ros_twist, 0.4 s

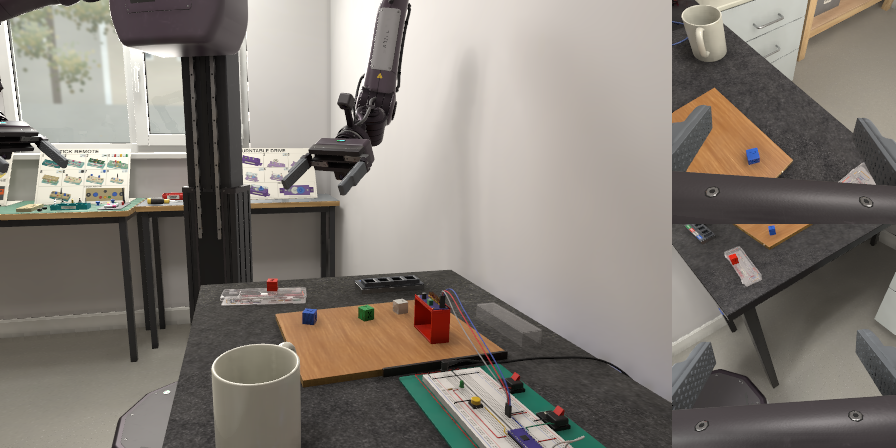R 357 -149 1007, 14 83 -53, 99 -17 -1, 110. L 345 415 976, 81 -33 -49, -36 -93 2, 110. Base. Camera 1115 615 1052, -96 -20 -18, -21 98 0

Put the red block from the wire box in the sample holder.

right_twist: {linear: {x: 0.000, y: 0.000, z: 0.000}, angular: {x: 0.00, y: 0.00, z: 0.00}}
right_gripper: {position: 0.110}
left_twist: {linear: {x: 0.000, y: 0.000, z: 0.000}, angular: {x: 0.00, y: 0.00, z: 0.00}}
left_gripper: {position: 0.110}
cmd_vel: {linear: {x: -0.033, y: 0.052}, angular: {z: -0.177}}
